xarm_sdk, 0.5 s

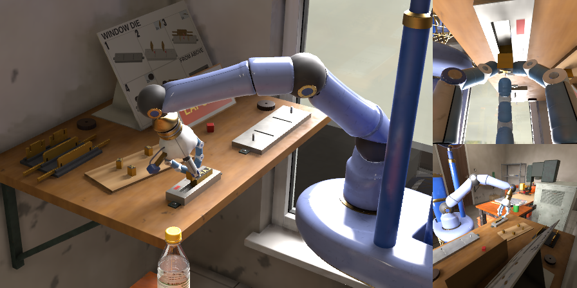R 374 329 66, -1 -51 -86, 86 -44 25, 17, tips 0 -17 146, 15 10 146, -12 7 144. Base. Camera -629 1480 911, 56 -69 -45, -77 -64 2
arm.set_servo_cartesian([374.3, 329.3, 66.3, 163.6, 25.9, 55.4])
arm.set_gripper_position(101)
arm.move_thumb(0.0, -17.1, 146.4)
arm.move_index(15.5, 9.8, 146.3)
arm.move_middle(-12.1, 7.0, 144.1)
base.move(0.0, 0.0, 0.0)

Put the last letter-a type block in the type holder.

arm.set_servo_cartesian([374.4, 326.5, 54.3, 165.4, 24.4, 60.1])
arm.set_gripper_position(12)
arm.move_thumb(0.0, -13.5, 145.0)
arm.move_index(11.5, 5.0, 144.1)
arm.move_middle(-12.5, 7.2, 144.3)
base.move(-0.2, -0.2, 0.0)
